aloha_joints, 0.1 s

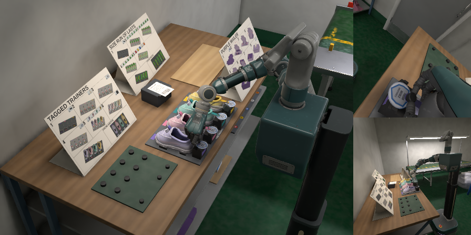R joints 61 61 -88 106 102 -47 -60, 425 -142 892, 1 0 -100, 0 100 0, 5, tips 18 33 106, 19 60 108, 6 45 64, -10 41 58, -22 41 53. Torso joints 780. Base. Camera -95 1026 2115, 36 -67 -65, -88 -47 0
[1.070, 1.071, -1.535, 1.852, 1.781, -0.825, -1.039, 0.05, 0.018, 0.033, 0.106, 0.019, 0.060, 0.108, 0.006, 0.045, 0.064, -0.010, 0.041, 0.058, -0.022, 0.041, 0.053, 0.780, 0.000, 0.000, 0.000]

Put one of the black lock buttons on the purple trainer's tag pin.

[1.066, 1.068, -1.536, 1.849, 1.779, -0.821, -1.040, 0.00, 0.018, 0.035, 0.105, 0.019, 0.056, 0.106, 0.006, 0.044, 0.064, -0.010, 0.041, 0.058, -0.021, 0.041, 0.053, 0.780, 0.000, 0.000, 0.000]
